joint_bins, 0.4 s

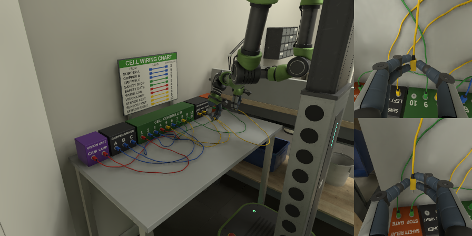R joints -3 -8 91 -34 -79 -86, 414 -249 881, 5 11 -99, -11 99 11, 8, tips 0 -13 144, 12 11 146, -12 12 146. L joints -41 10 70 -29 -98 -53, 419 -19 881, 4 -11 -99, 9 99 -10, 8, tips 0 14 145, 12 -11 146, -12 -11 146. Torso joints 826. Base. Camera -318 1035 1397, 65 -66 -38, -71 -70 -2

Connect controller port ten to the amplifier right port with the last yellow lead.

128 126 131 128 128 128 0 128 128 128 128 128 128 128 128 128 127 126 131 128 127 129 0 128 128 128 128 128 128 128 127 129 128 183 126 129
